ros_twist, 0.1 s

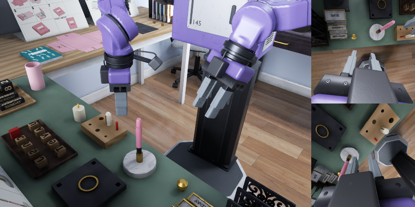R 532 -37 147, 1 0 -100, -72 -69 -1, 30. L 468 170 202, 37 -21 -91, -34 -94 7, 34. Base. Camera 925 370 528, -67 -50 -55, -61 79 3

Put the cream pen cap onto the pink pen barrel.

right_twist: {linear: {x: -0.041, y: -0.112, z: -0.069}, angular: {x: -0.03, y: 0.05, z: 0.67}}
right_gripper: {position: 0.033}
left_twist: {linear: {x: -0.034, y: 0.079, z: 0.098}, angular: {x: 0.19, y: 0.52, z: 0.42}}
left_gripper: {position: 0.034}
cmd_vel: {linear: {x: 0.000, y: 0.000}, angular: {z: 0.00}}
